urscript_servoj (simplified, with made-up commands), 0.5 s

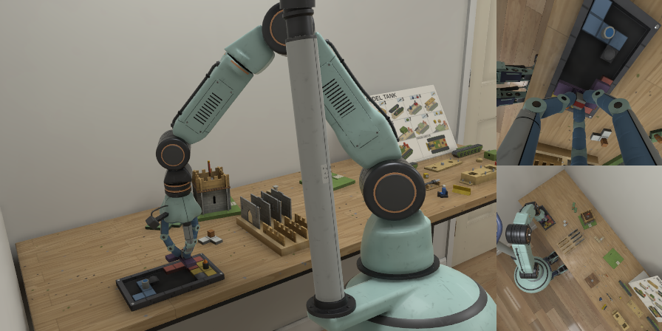R joints -54 21 113 -17 41 68, 253 357 80, 5 -2 -100, 100 -2 5, 13, tips 0 -14 146, 14 7 149, -13 7 148. Torso joints 209. Base. Camera -702 658 607, 85 -43 -31, -46 -88 -5
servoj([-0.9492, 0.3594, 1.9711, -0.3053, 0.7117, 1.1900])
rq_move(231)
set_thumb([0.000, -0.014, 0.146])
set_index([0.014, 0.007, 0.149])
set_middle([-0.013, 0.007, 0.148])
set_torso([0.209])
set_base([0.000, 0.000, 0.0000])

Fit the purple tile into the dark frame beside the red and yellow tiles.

servoj([-0.9505, 0.3747, 1.9707, -0.3063, 0.6925, 1.1948])
rq_move(254)
set_thumb([0.000, -0.008, 0.143])
set_index([-0.001, 0.003, 0.142])
set_middle([0.002, 0.003, 0.142])
